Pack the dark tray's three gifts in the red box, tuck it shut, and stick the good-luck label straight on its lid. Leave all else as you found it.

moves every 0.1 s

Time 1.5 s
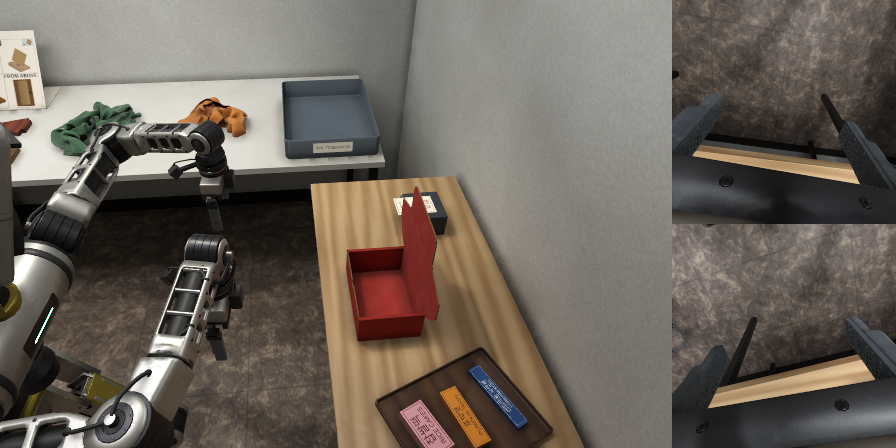C542 R447700387500600500497500600110e434656317 L430700475500600500497500600110e365665500

hold
hold
L502500499500499499500
L505501498499499497500
L509501498499498495500
L512501497498497493500
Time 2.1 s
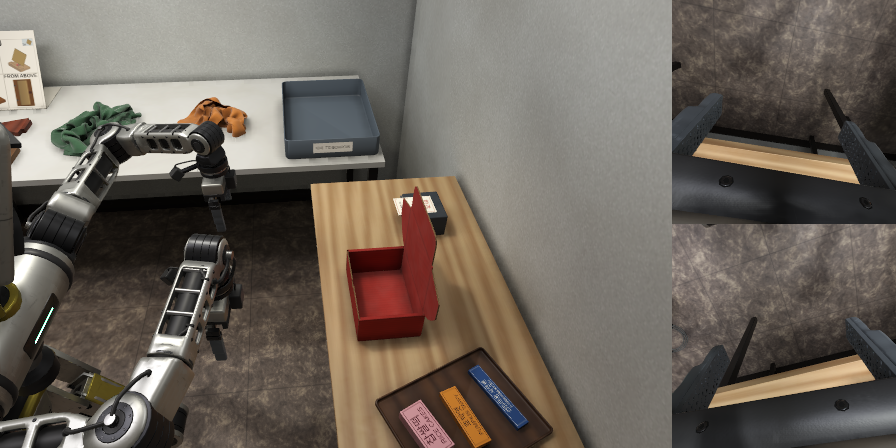C542 R447700387500600500497500600110e434656317 L433700474505600499495501600110e365665500

L515500495498497490500
L519500494497496488500
L522498493496496486500
L525496492495495485500
L527494492495495483500
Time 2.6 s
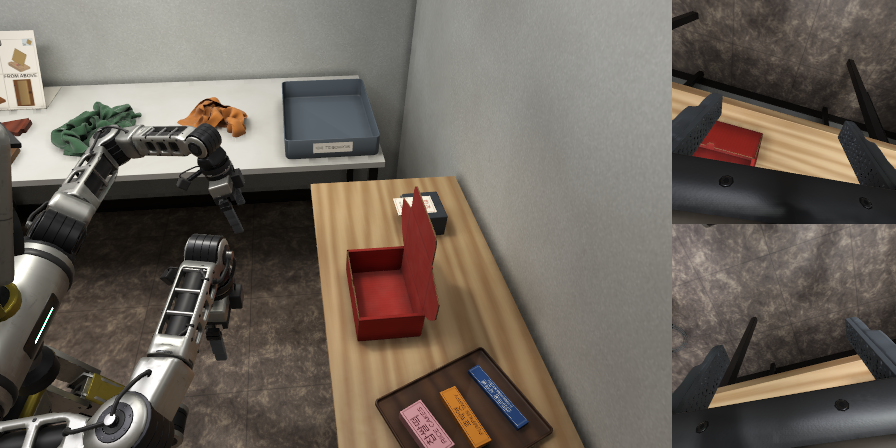C542 R447700387500600500497500600110e434656317 L444699470529595493488511599110e364667500

L529491490494495481500
L530487489492495479500
L531482488491495477500
L530477487490495476500
L529472485489496475500
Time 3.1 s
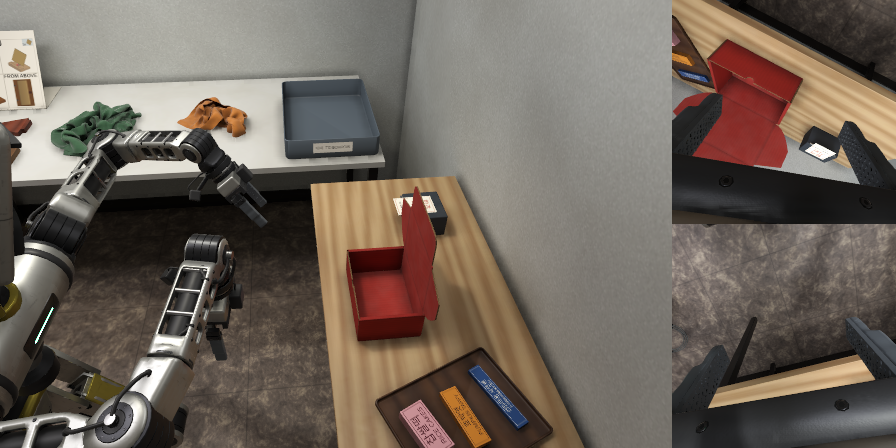C542 R447700387500600500497500600110e434656317 L458691465561578485487529595110e361670500

L527467485487497474500
L523461484486499473500
L518455483486500472500
L513450483488502470500
L510444484493505468500
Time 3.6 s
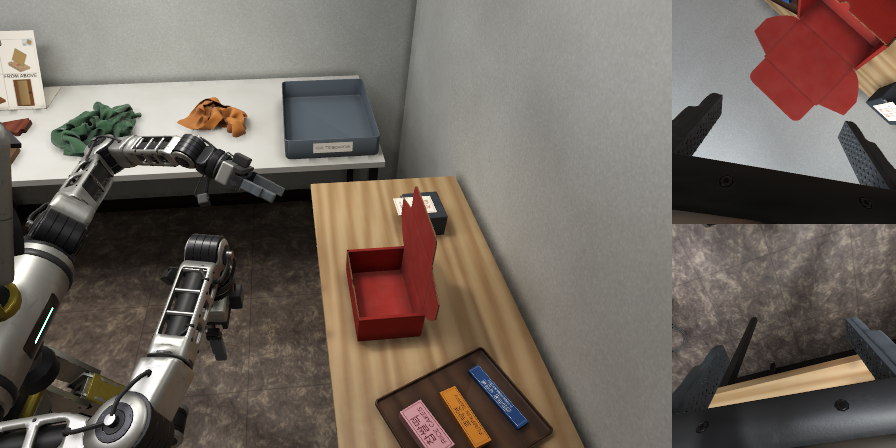C542 R447700387500600500497500600110e434656317 L470667455591528470511554584110e358674500

L507436486502507464500
L504430486516508460500
L500426481530507455500
L494429473541506451500
L487438463547506450500
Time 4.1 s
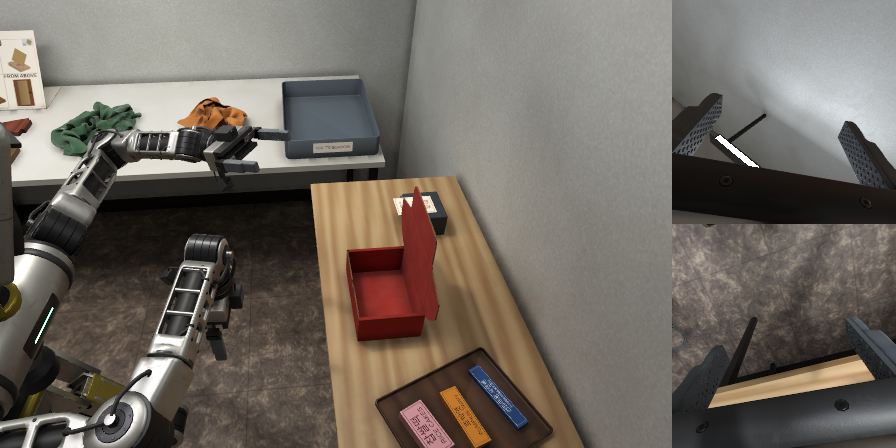C542 R447700387500600500497500600110e434656317 L470630444584472454544487589110e361670500

L481451455548506450500
L475465449548507451500
L471482447547509452500
L470498447546511453500
L471514451545512455500
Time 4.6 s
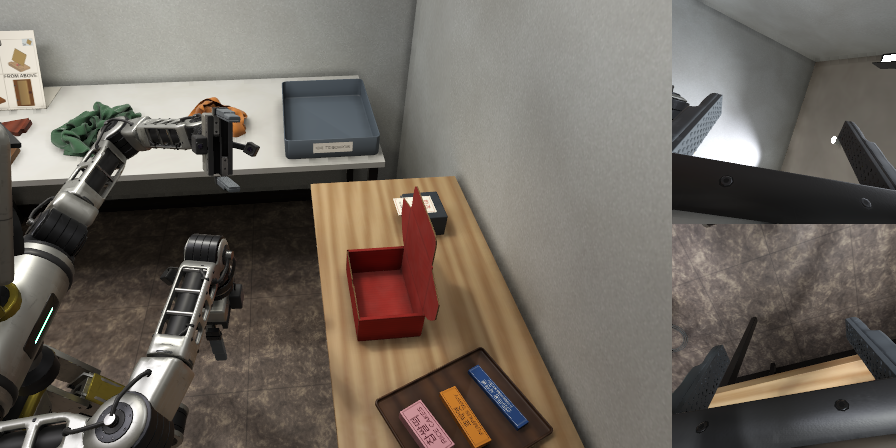C542 R447700387500600500497500600110e434656317 L455619417542471414499405532110e372660498

L473527457543514457500e521488493
L476536466541516460500e521490493
L482543476539517463500e521490492
L487546485538518466500e520489491
L491548494537518469500e518490491
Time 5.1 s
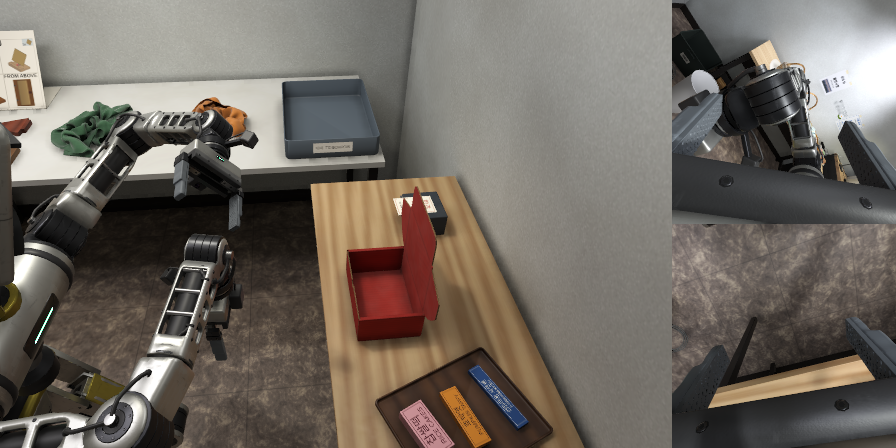C542 R447700387500600500497500600110e434656317 L445638403511517402439423480110e382654494

L496546502534518473500e517491491
L499543509532518477500e517493491
L503539514531517480500e516494491
L505534518529516483500e515494491
L506529520526515486500e514495491
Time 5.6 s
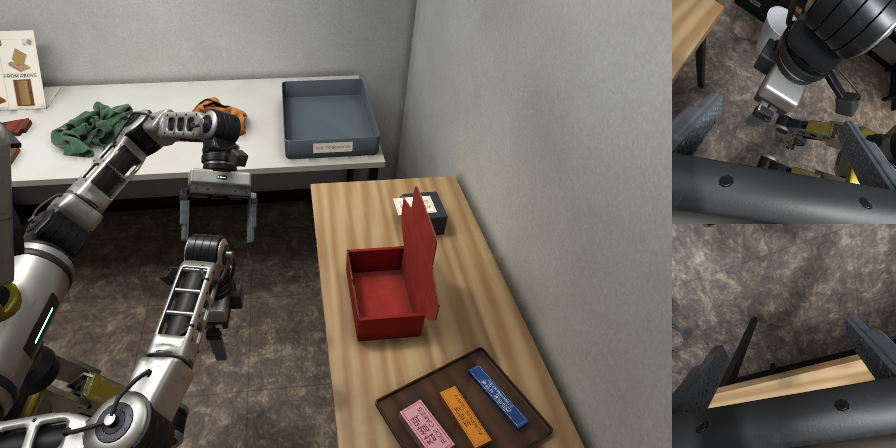C542 R447700387500600500497500600110e434656317 L446661410500570429406476476110e391650489

L507524520523514489500e512496492
L507519520521512491500e512497492
L507514519519510493500e510497493
L506510518516509494500e508497494
L505508515513507496500e507498495
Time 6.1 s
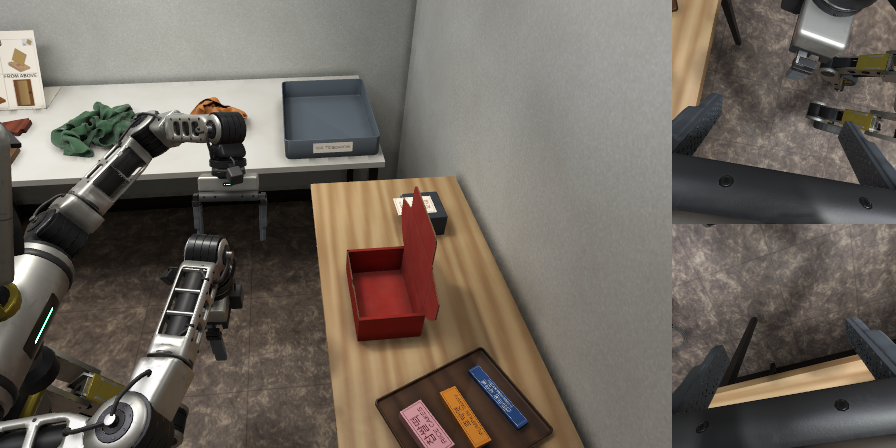C542 R447700387500600500497500600110e434656317 L450669420501590456400497492110e397649485

L504506512511505497500e506499496
L503504509508504498500
L502502506505503499500
hold
L501501501
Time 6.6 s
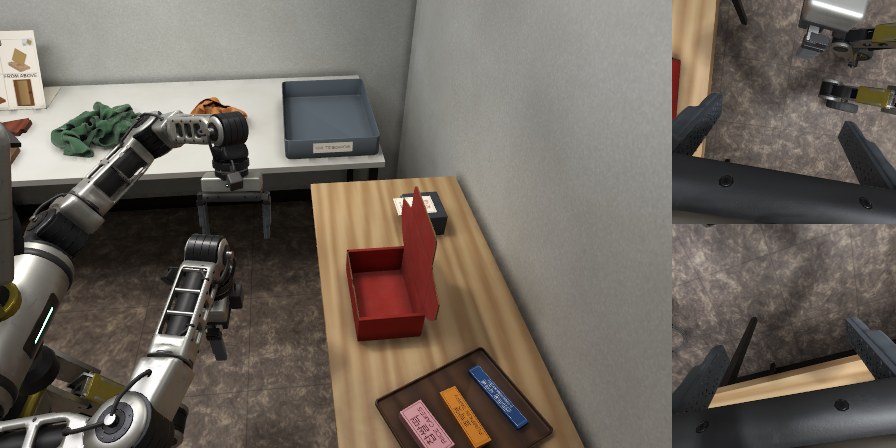C542 R447700387500600500497500600110e434656317 L451671423501594465400500497110e399648484

hold
L500500500
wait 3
R501500500
R504500501501500498500
R509500503503500495500
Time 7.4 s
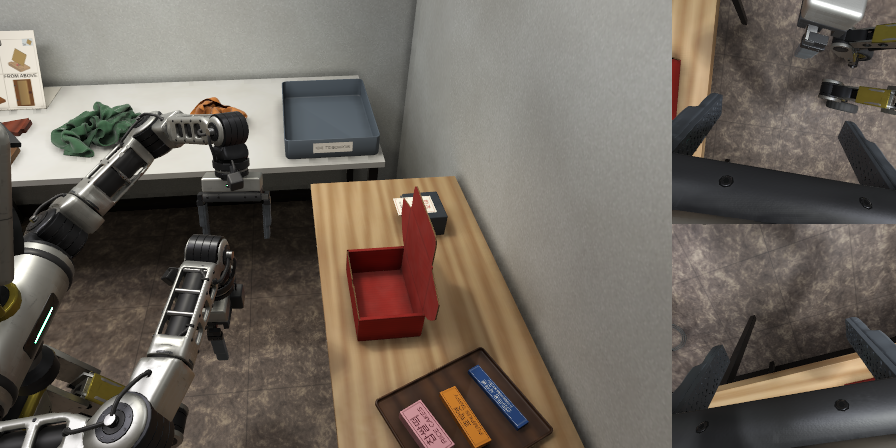C542 R448700387502600501497499600110e434656316 L451671423501594465400500497110e399648484

R514500505505501493500
R519499506506501491500
R524498507507500488500
R529495508509500485500e499496491
R533491509510499482500e498494488
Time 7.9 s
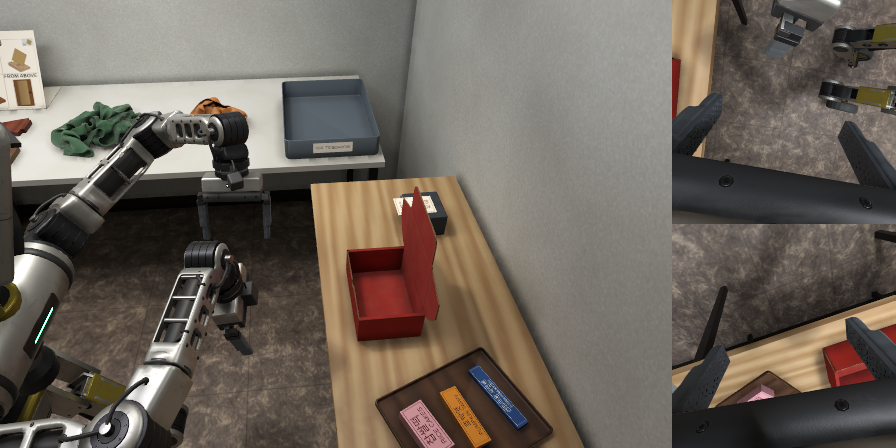C542 R461698391524596514496487599110e434655313 L451671423501594465400500496110e399648484

R536487509511498480500e498495487
R537482511512496478500e498496486
R538476511513494476500e498496485
R536470511513492473500e498497483
R533464511512489471500e497496482
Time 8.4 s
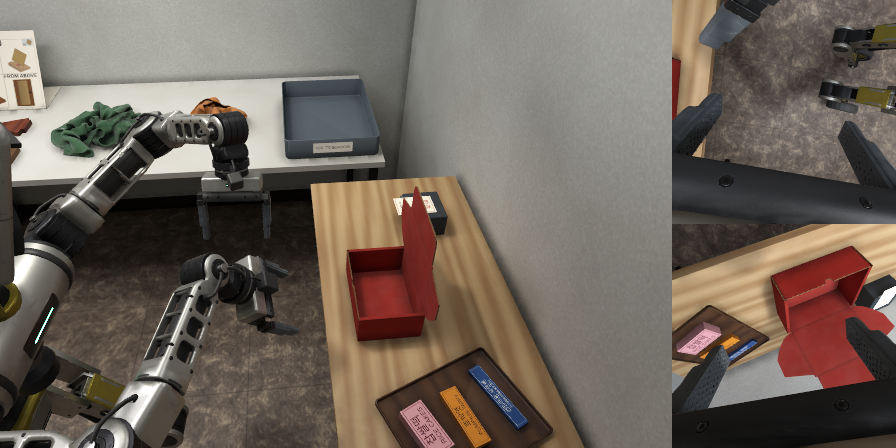C542 R480686396559572537476471593110e433653306 L451671423501594465400500497110e399648484

R527459512511486470500e496495482
R520456511509483468500e495495480
R512456508506481467500e495498478
R505459501501479464500e494499475
R500464493494479461500e492500472
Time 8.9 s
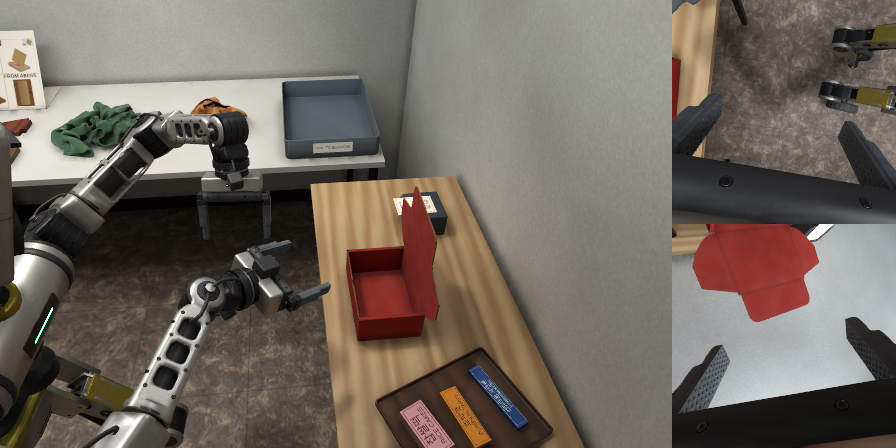C542 R488664399571526566433493574110e430651295 L451671423501594465400500497110e399648484

R496467485488480457500e489499468
R490465481485482455500e486497467
R480462481484482455500e483494467
R469462483484482456500e480491469
R461468485483482458500e479491471
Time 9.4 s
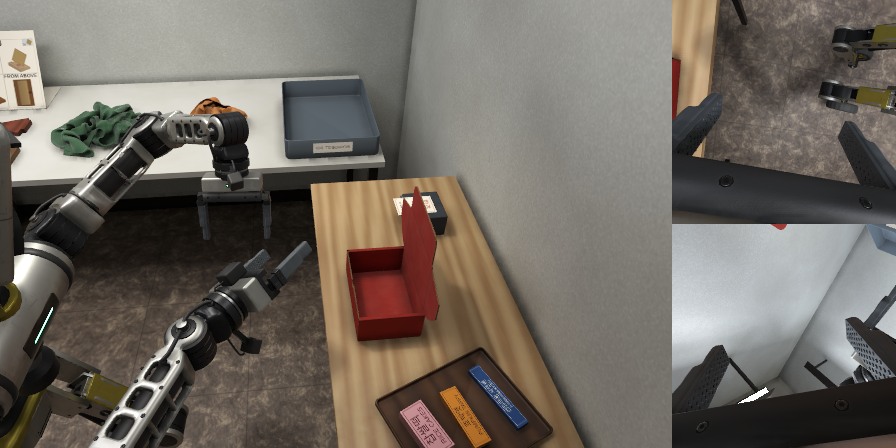C542 R477645390553496585439568541110e422648278 L451671423501594465400499497110e399648484

R457478485481482460500e478493473
R457490483478483461500e477494474
R459503480476484463500e476495475
R462515478473485466500e477497477
R466525476471486470500e479500479
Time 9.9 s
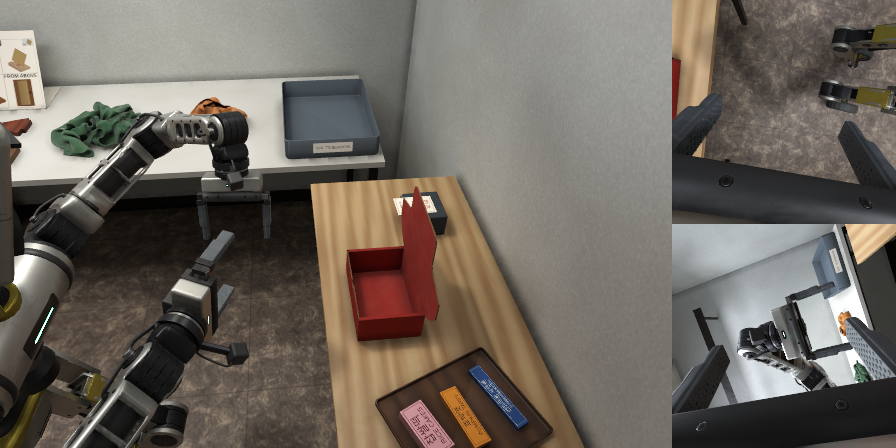C542 R455645380526512596494599489110e409645264 L451671423501594465400500497110e399648484

R472534473469488475500e481501483
R479538470467491480500e483500486
R487540466467494484500e486501489
R495537462468498486500e488503490
R501533458469501488500e489503491
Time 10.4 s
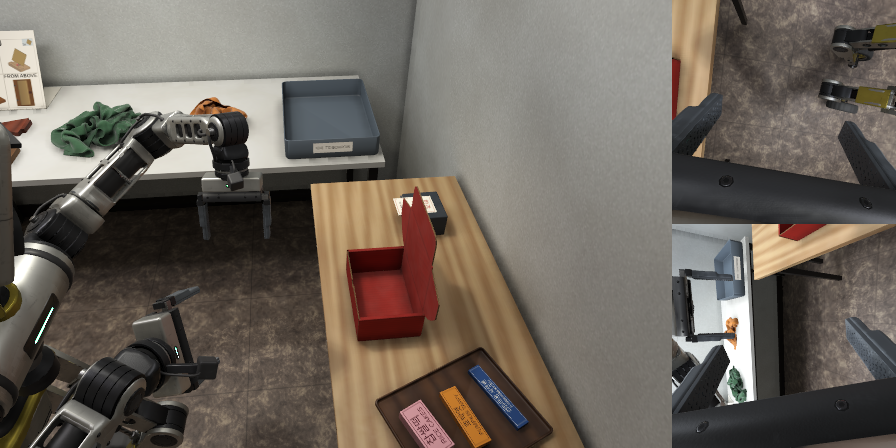C542 R447665362527557577527573437110e400646257 L451671423501594465400499497110e399648484

R507527455471504489500e490502493
R510521453473507490500e491502493
R512515452475509490500e492502494
R513509453477510491500e493502495
R512504455480511492500e493502496
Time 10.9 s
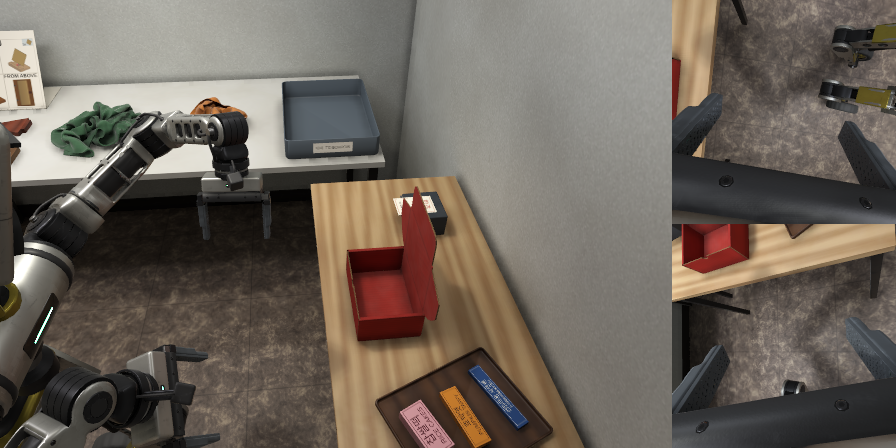C542 R453674336547579539525531408110e395648253 L451671423501594465400500496110e399648484

R511500458482512492500e493501496
R509497462485511493500e494501496
R507496467487510494500e495500497
R505496472490509494500e496501498
R504495477492508495500e497502498
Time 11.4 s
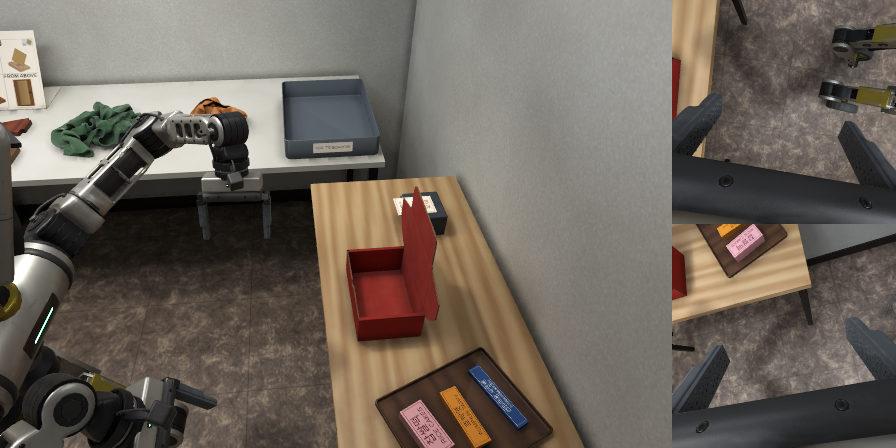C542 R456672318562578510509506401110e391649251 L451671423501594465400500497110e399648484

R503495482494506497500
R502497488496505498500
R501498493
R500499497499501499500
R500500500
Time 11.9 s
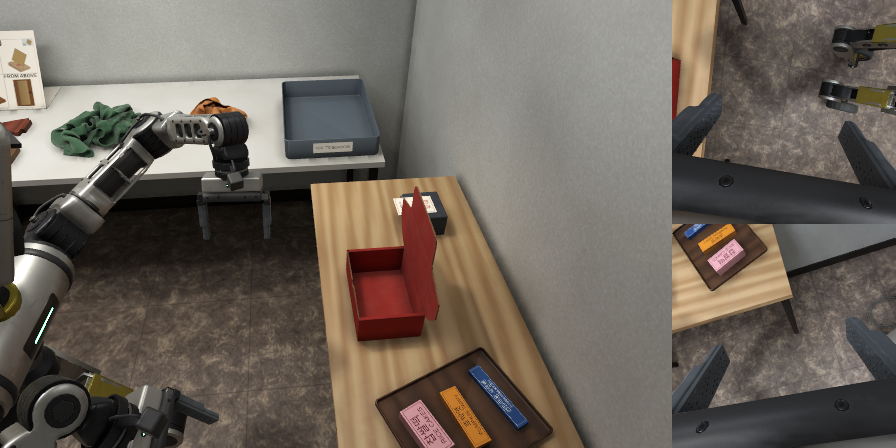C542 R457671313564577502503500400110e390649250 L451671423501594465400500497110e399648484

hold
hold
B500500501
B500500507
R500500500 B500500517
B500500529
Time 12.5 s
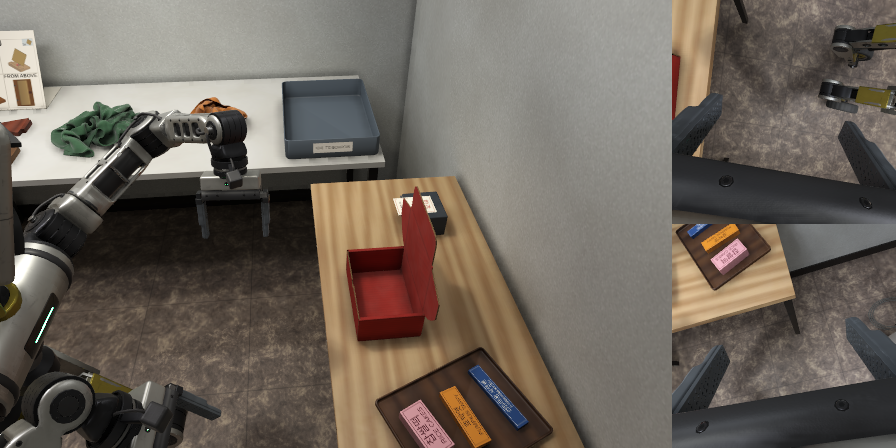C542 R458671316564576504505500400110e393649251 L450671425502594466400500494110e396648485

R500500501 L500500501 B500500541
B500500552
L499500501 B500500560
R500500501 L499500501 B500500567
B500500573
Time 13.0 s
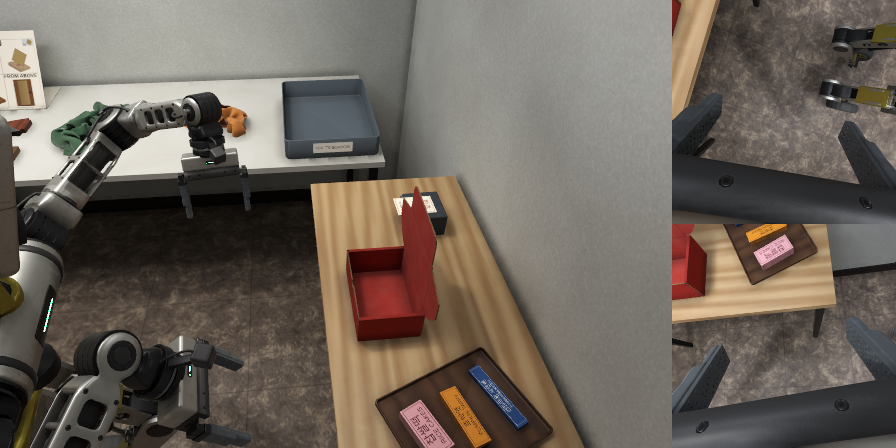C542 R467671339562577516525500403110e416649263 L437671445508594466403500475110e372648492

B500500577
R500499500500499500500 L500500500501500500500 B500500579
L500500500 B500500579
R500500500500500500500 B500500578
B500500574
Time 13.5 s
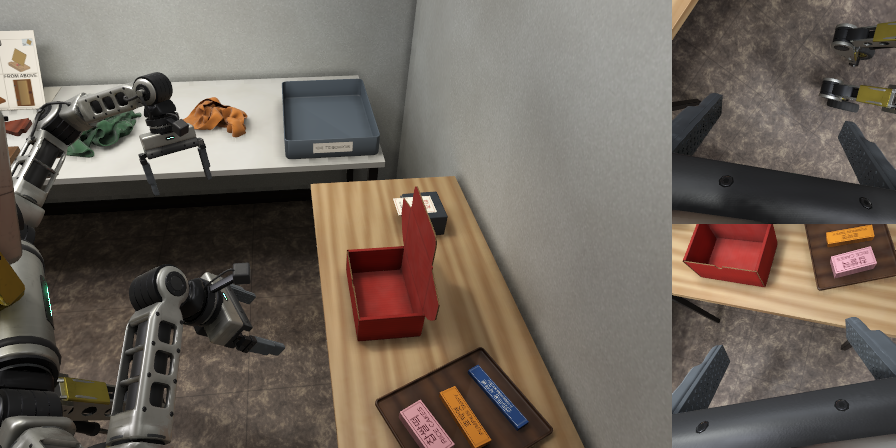C542 R471671371556577532550500413110e444649287 L414671465517594470413500451110e336648494

B500500569
B500500562
B500500553
B500500543
R500500499 B500500533
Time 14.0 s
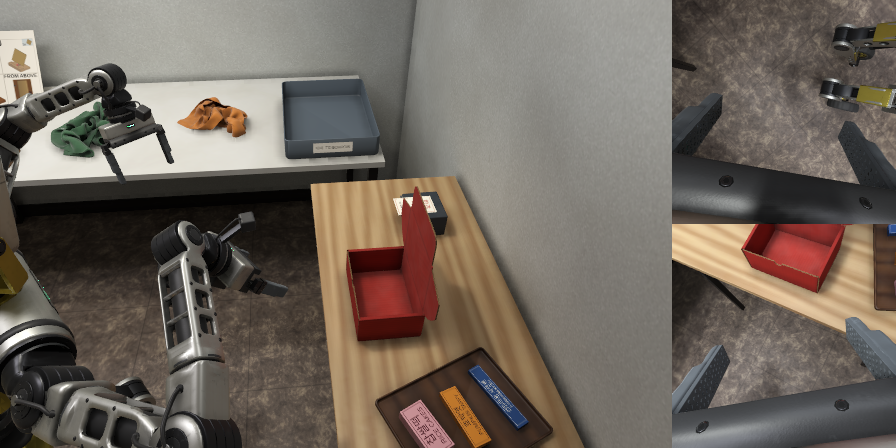C542 R467671401546577544569500428110e459649310 L389671479523594475428500431110e310648489

L501500499 B500500521
R501500499 B500500509
R501500499 B505500502
L501500500 B515500499
B527500499
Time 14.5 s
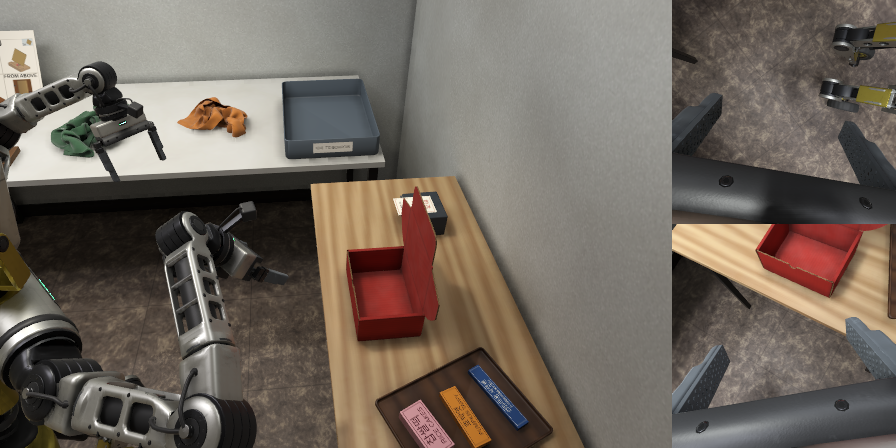C542 R467671406545576546572500430110e463649315 L386671481524594477430500428110e307648489

B537500500
B547500500
B555500500
B561500500
B565500500
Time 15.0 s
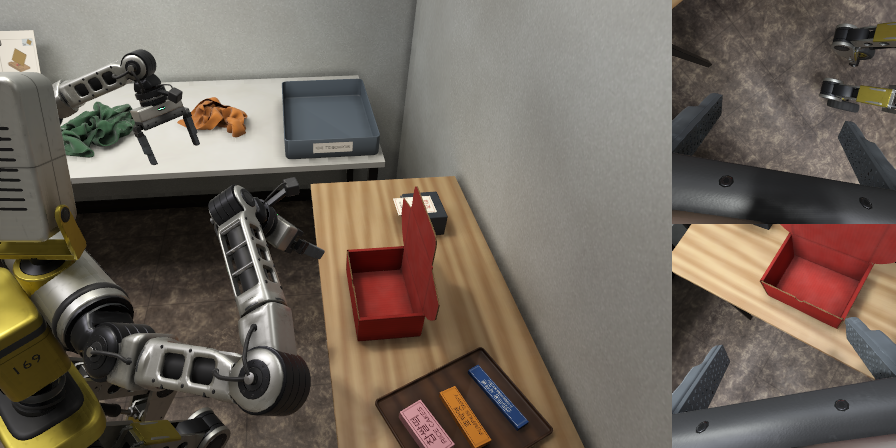C542 R485671425545577546572500430110e481649333 L405671500524594476430500428110e325648507

B567500499
B568500499
B566500500
B562500500
B555500500
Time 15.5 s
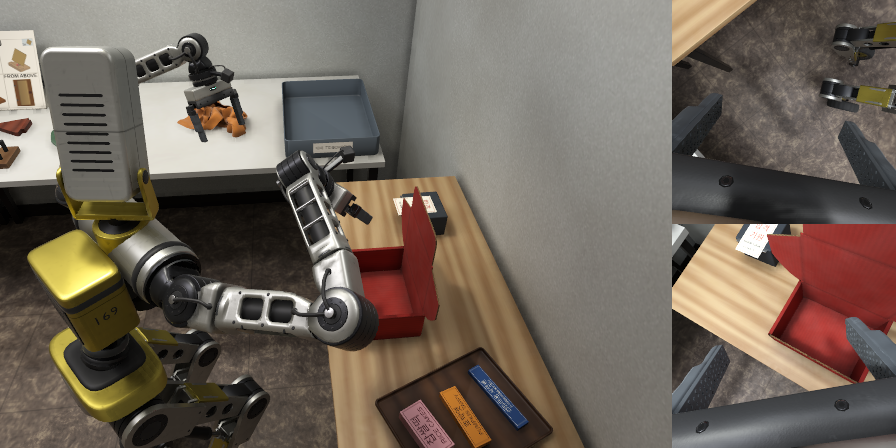C542 R508671448545577546572500430110e506649359 L428671523524594476430500428110e350648533

B548500499
B539500500
B529500500
B518500500
B507500499
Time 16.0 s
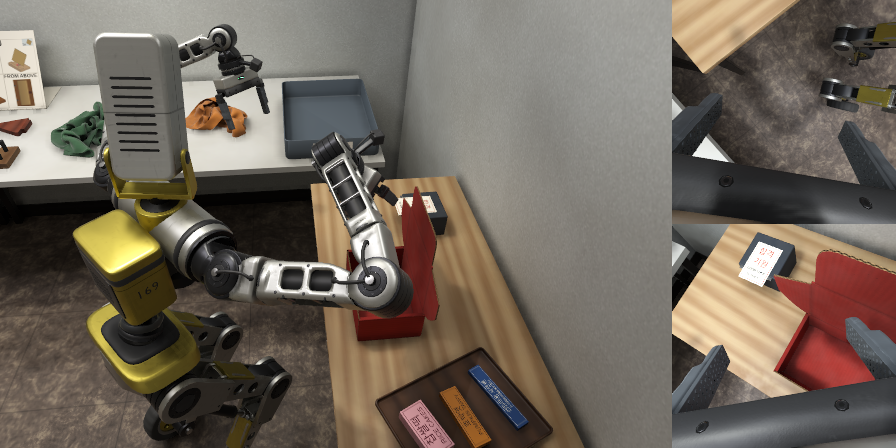C542 R524671464545577546572500430110e519649372 L443671539524594476430500428110e364648546

B500500493
B499500481
R500500499 B500500468
L502501500 B501500457
R501500499 B501500447
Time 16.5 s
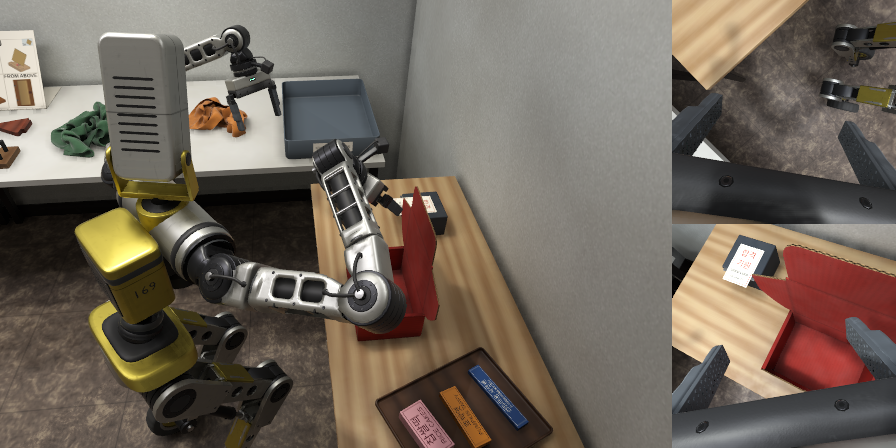C542 R526671453549577542565500424110e514649362 L453671535522594474424500435110e374648549

R500499499500501500500 L501500499500501500500 B500500437
R500500499 B500500430
R500500499 B500500425
B500500423
B500500422
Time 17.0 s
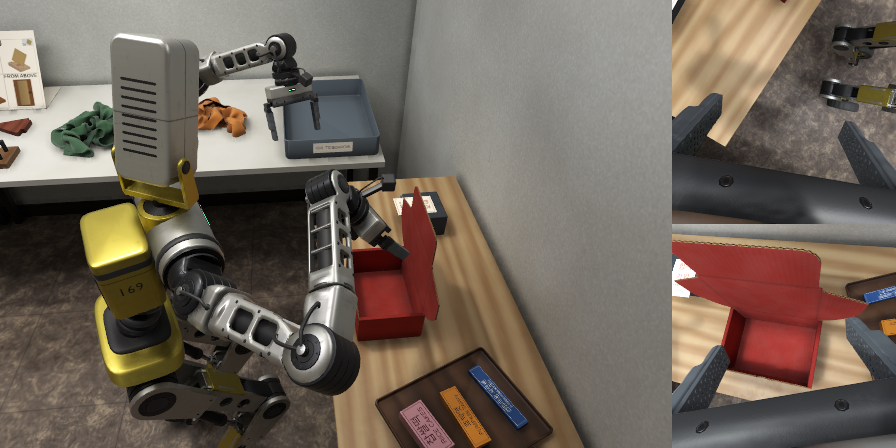C542 R528671421558577528543500410110e493649337 L479671519514594469410500457110e407648553

B500500424
B500500427
B500500433
B500500440
B500500450
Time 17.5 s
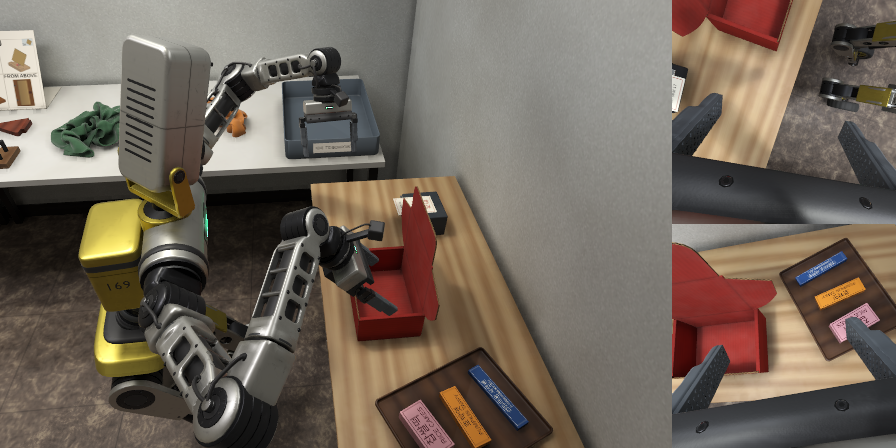C542 R522671390563577512518500402110e466649317 L499671497506594467402500482110e439648549

B500500461
R500500501 L500500501 B500500473
B500500485
R501500502 L499500502
hold
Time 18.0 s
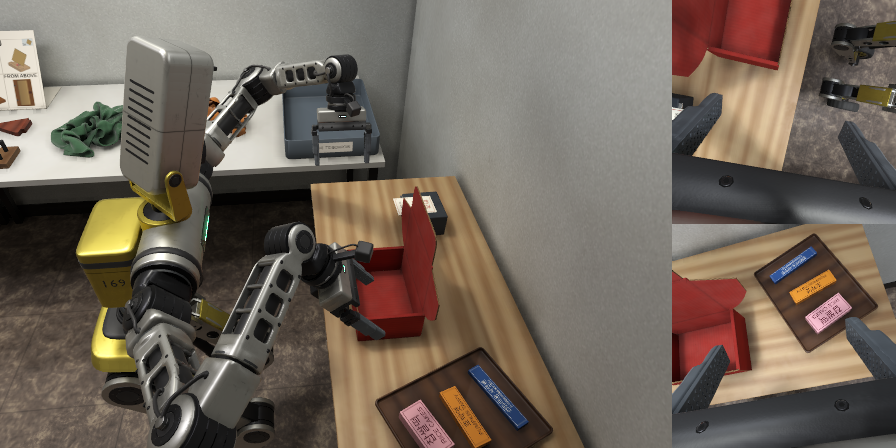C542 R518671380564577506509500400110e456649312 L505671489503594466400500491110e449648545

hold
R500500499500499500500
hold
hold
L500500500500499500500
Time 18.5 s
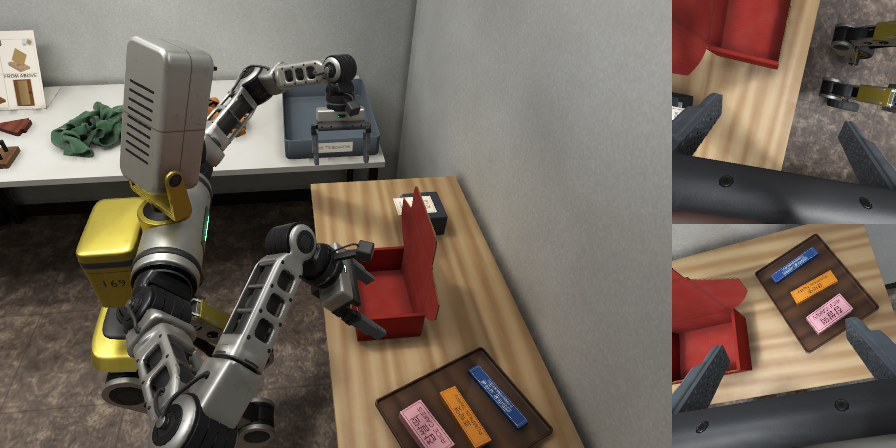C542 R518671380564577507510500401110e456649312 L505671489503594466400500491110e449648546

hold
hold
hold
R500505500e500505500 L500505500e500505500
R500514500e500514500 L500514500e500514500
R500522500e500521500 L500522500e500521500
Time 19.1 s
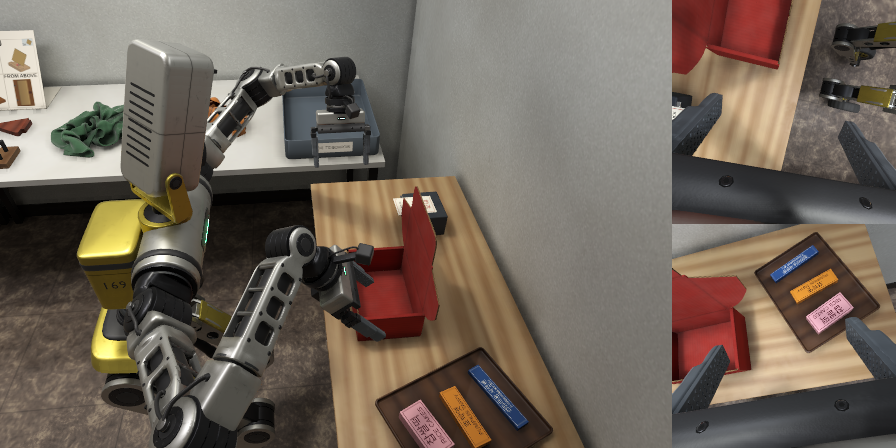C542 R518674380564577507510500401110e456652312 L505674489503594466401500490110e449651546

R500525500e500523500 L500525500e500523501
R500524500e500522499 L500524500e500522501
R500520500e500520500 L500520500e500520500
R500513500e500516501 L500513500e501516499
R500504500
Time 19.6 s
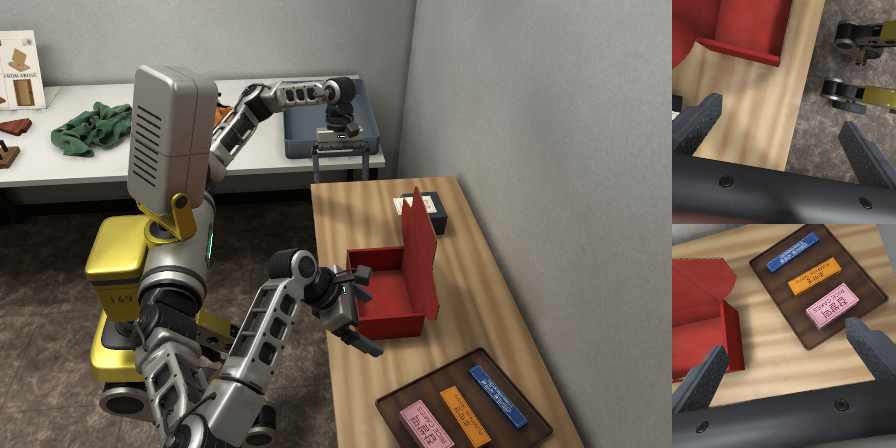C542 R518685380564577507510500401110e456663312 L505685489503594466401500490110e449662546

hold
hold
hold
hold
R504506498497493501500
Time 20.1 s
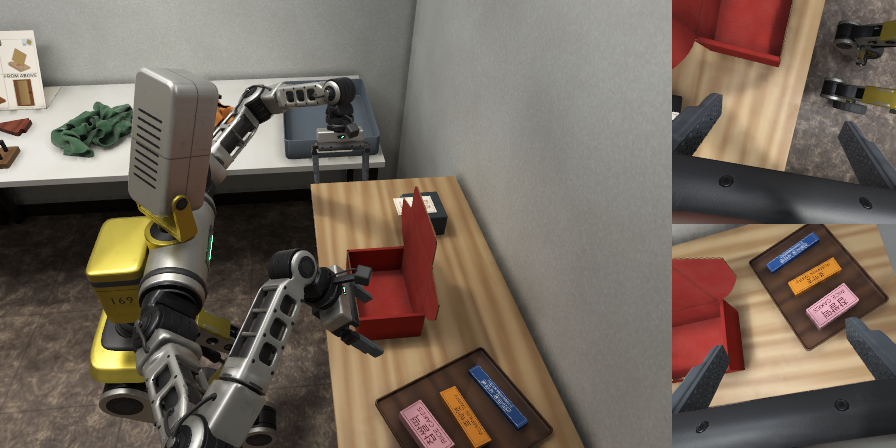C542 R518685380564577507511500401110e456663312 L505685489503594466401500490110e449662546

R508513496494485503500
R513521493492478505500
R516525491490472505500
R517528489488468506500
R517529489487467506496
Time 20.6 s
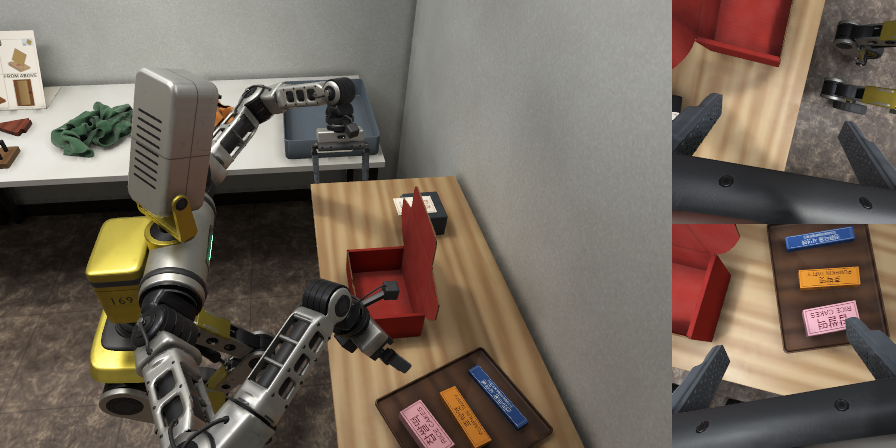C542 R526697375549585519556486418110e456670310 L505685489503594466401500490110e449662546

R518529489487467506500
R518529488487466506487
R517529487487466506500e515501509
R517529487487466506487e517499511
R518528486487466506500e520499514
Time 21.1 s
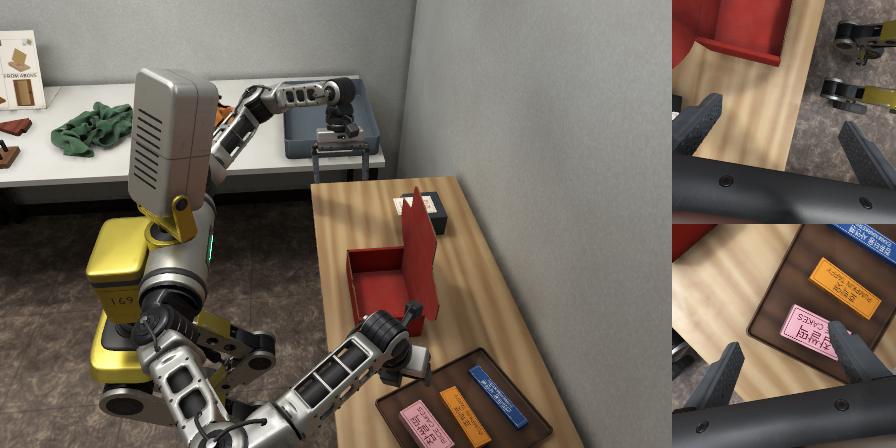C542 R534711369527594522591482464080e463672314 L505685489503594466401500490110e449662546

R518529486487466506491
R518529486487466506500 L500500500
R518528485487466505500
R517527485488468505500
R516524486489471505500
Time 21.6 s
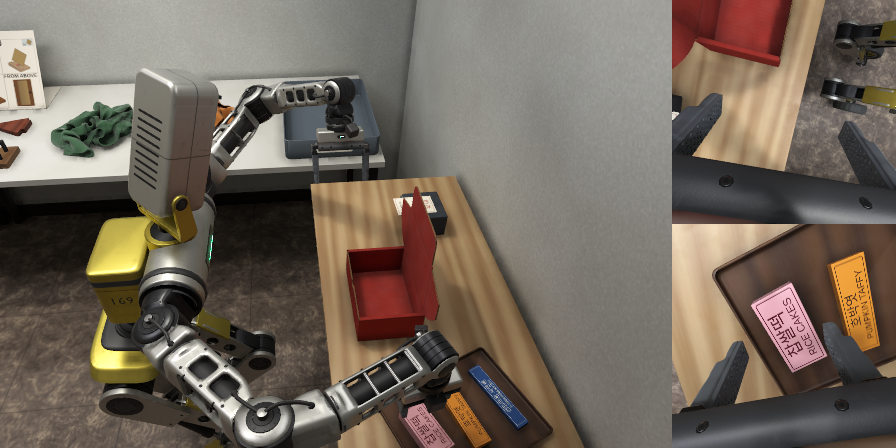C542 R545728361504600508595494532071e476673324 L505685489503594466401500490110e449662546

R513519490491477504500
R509513493493484502500
R504506496496492501500
hold
R500500500
hold
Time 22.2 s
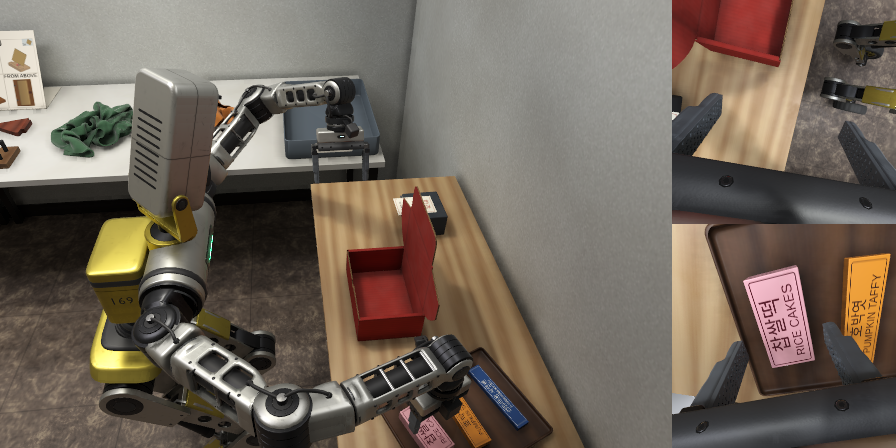C542 R548732358500600500586500550071e482675330 L505685489503594466401500490110e449662546

R500502500
R500509500
R499517500500499500500
R499523500
R499523500
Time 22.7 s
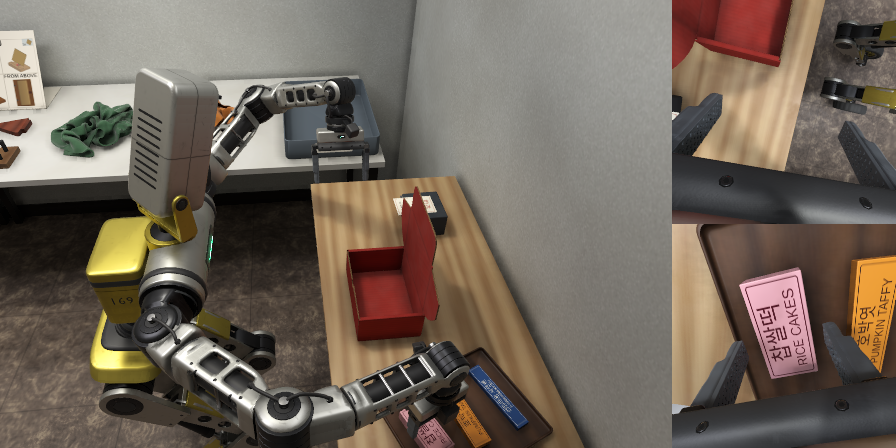C542 R548739358500600500586500551071e482678329 L505685489503594466401500490110e449662546

R500521500
R500517500
R500510500e499500500
hold
hold
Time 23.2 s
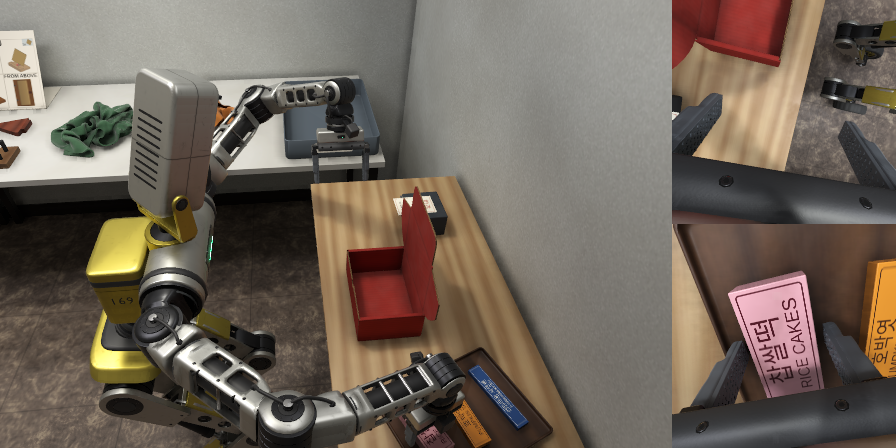C542 R548746358500600500586500551071e482680330 L505685489503594466401500490110e449662546

hold
R500500500500500500460
R500500500500500500460
R500500500500500500460
R500500500500500500490
R499494503500500500490
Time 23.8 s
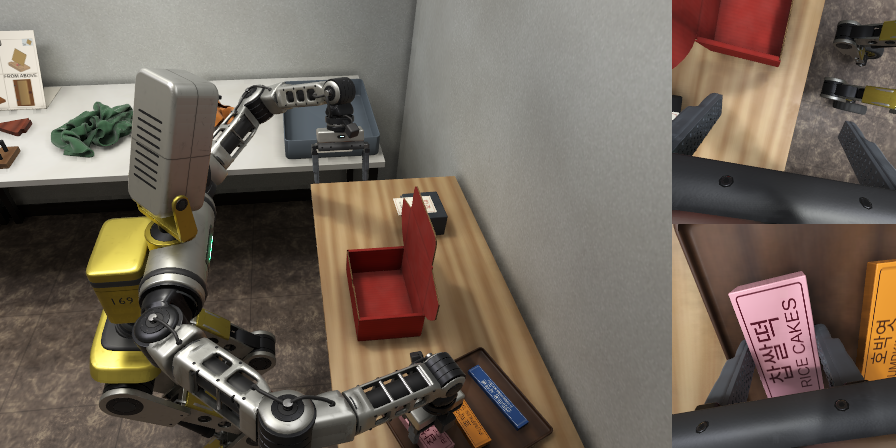C542 R547746358500600500586500551054e482680330 L505685489503594466401500490110e449662546

R497482507500500500490
R492473518500501500500
R486471533500502500500
R483474544500504500500
R484475548500507500500
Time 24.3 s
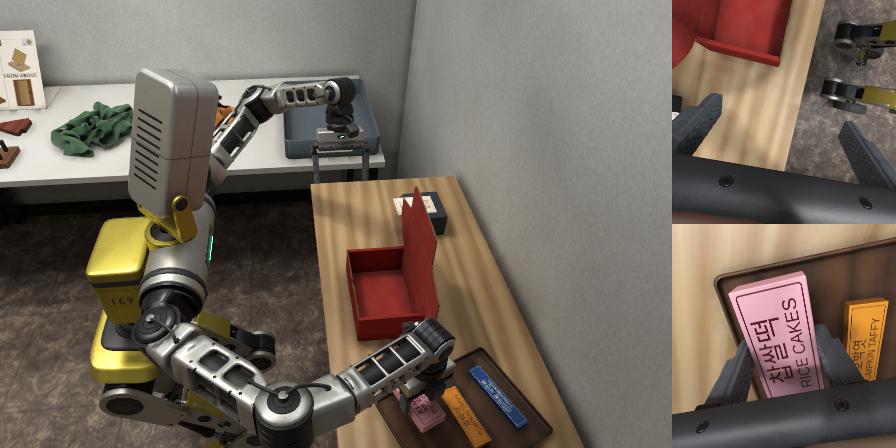C542 R542734371500600500588500548054e482674331 L505685489503594466401500490110e449662546

R485477549500509500500
R486479550500510500500e510485522
R488480552501510500500e511484527
R490482552500510501500
R491486553500510501500
